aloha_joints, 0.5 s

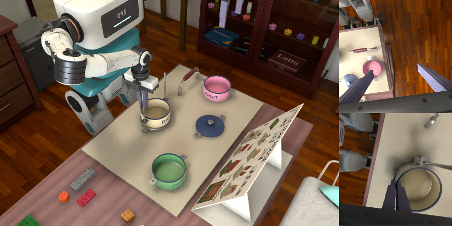R joints 108 30 -117 127 -88 66 -4, 323 -105 64, 0 0 -100, 99 11 0, 4. L joints 136 57 -116 93 -66 102 -147, 440 351 303, 0 0 -100, 0 100 0, 128. Torso joints 339. Camera 964 -780 1010, -41 55 -73, 80 60 0
[2.367, 0.999, -2.024, 1.617, -1.152, 1.787, -2.572, 1.00, 1.889, 0.529, -2.049, 2.222, -1.536, 1.156, -0.062, 0.03, 0.339]

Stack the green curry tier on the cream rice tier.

[2.367, 0.999, -2.024, 1.618, -1.152, 1.787, -2.572, 1.00, 1.900, 0.534, -2.039, 2.225, -1.520, 1.165, -0.069, 0.25, 0.339]
